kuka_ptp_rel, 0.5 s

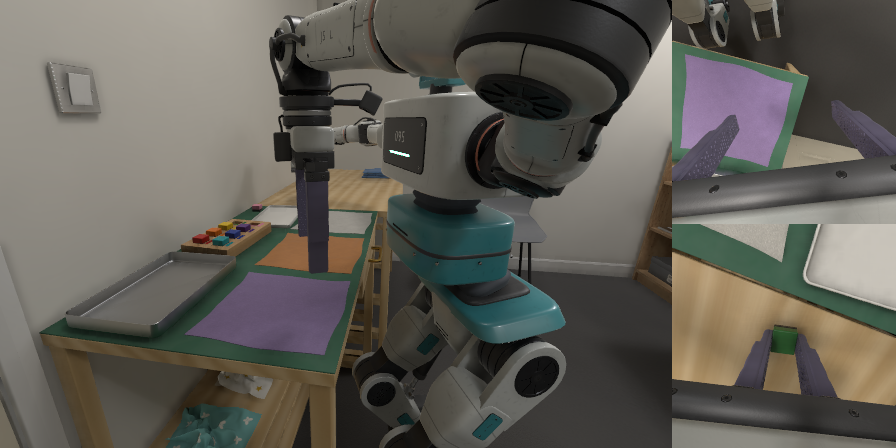R joints 86 96 -93 55 -86 85 -121, 246 -766 25, 0 0 -100, 98 -18 0, 32. L joints 116 48 -93 121 114 -95 74, 350 175 183, 0 0 -100, 0 100 0, 128. Torso joints 263. Base. Camera 403 622 357, -19 -93 -31, -98 20 -1

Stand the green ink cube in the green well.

R: PTP_REL {A1 2.74, A2 -0.01, A3 9.98, A4 1.09, A5 -7.53, A6 10.25, A7 1.06}
R: GRIP(26.7)
